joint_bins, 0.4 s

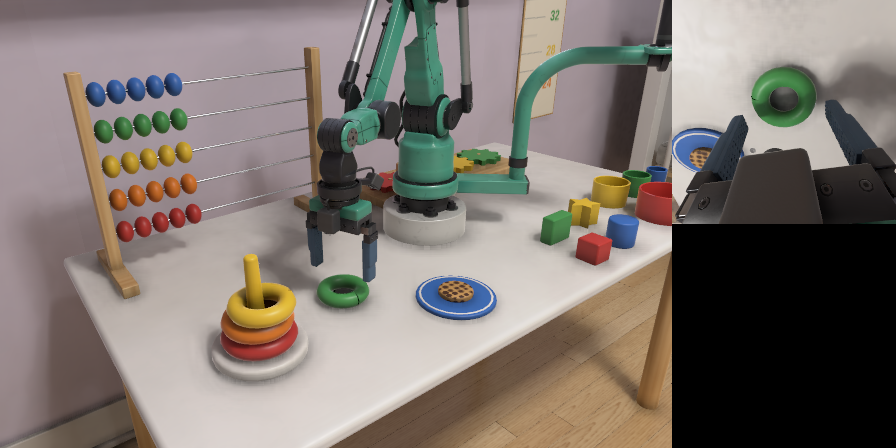R joints 23 16 145 0 90 2, 247 -106 553, 0 0 -100, -42 -91 0, 76. Camera 887 11 898, -90 -17 -40, -17 98 -4

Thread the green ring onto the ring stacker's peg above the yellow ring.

128 149 151 128 128 128 255
